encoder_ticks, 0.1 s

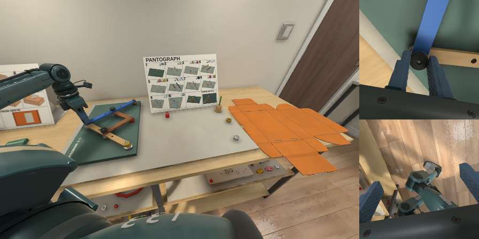R joints 83 109 -69 131 -79 99 -100, 247 -431 112, 0 0 -100, -84 -55 0, 110. L joints 79 97 -75 88 91 -94 -19, 328 604 71, 0 0 -100, -18 -98 0, 25. Torso joints 295. Base. Camera 108 34 415, 72 31 -63, 40 -92 0
2988,3290,1266,3535,1153,3175,906,110,2949,3146,1190,3045,3086,980,1828,25,295,0,0,2048

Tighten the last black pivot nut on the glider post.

2988,3289,1266,3535,1153,3175,907,110,2934,3148,1201,3046,3088,989,1486,15,295,0,0,2048
